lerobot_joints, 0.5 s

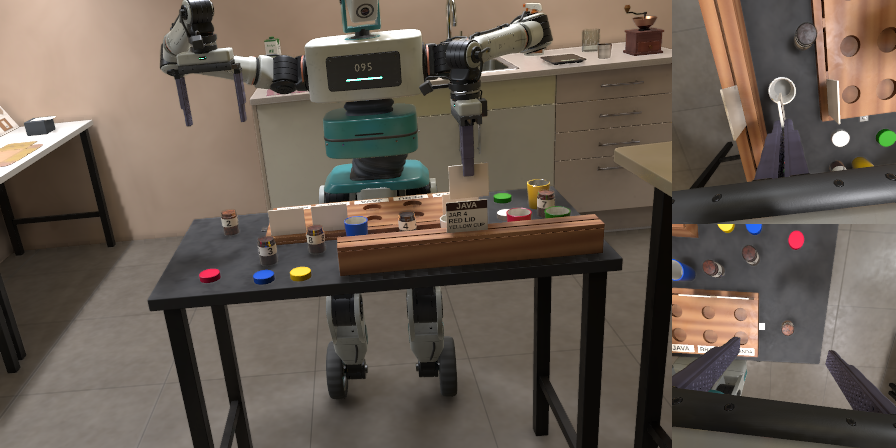R joints 126 64 -96 98 110 -114 38, 401 -360 320, 0 0 -100, 0 -100 0, 128. L joints 110 40 -107 84 105 -88 -44, 525 245 181, 1 1 -100, -100 -9 -1, 3. Torso joints 358. Base. Camera 1987 126 642, -92 -12 -36, -9 99 -10
{"right_j1.pos": 126.1, "right_j2.pos": 64.2, "right_j3.pos": -95.7, "right_j4.pos": 98.4, "right_j5.pos": 110.5, "right_j6.pos": -113.9, "right_j7.pos": 37.8, "right_grip.pos": 100, "left_j1.pos": 110.3, "left_j2.pos": 40.2, "left_j3.pos": -106.8, "left_j4.pos": 84.2, "left_j5.pos": 105.1, "left_j6.pos": -88.4, "left_j7.pos": -43.6, "left_grip.pos": 2, "t1.pos": 357.8, "forward.pos": 0.0, "left.pos": 0.0, "turn_left.pos": 0.0}

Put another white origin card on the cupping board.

{"right_j1.pos": 126.1, "right_j2.pos": 64.2, "right_j3.pos": -95.7, "right_j4.pos": 98.5, "right_j5.pos": 110.4, "right_j6.pos": -113.8, "right_j7.pos": 37.8, "right_grip.pos": 100, "left_j1.pos": 109.4, "left_j2.pos": 36.4, "left_j3.pos": -106.0, "left_j4.pos": 103.0, "left_j5.pos": 104.4, "left_j6.pos": -82.8, "left_j7.pos": -21.6, "left_grip.pos": 0, "t1.pos": 358.0, "forward.pos": -0.1, "left.pos": 0.0, "turn_left.pos": 0.0}
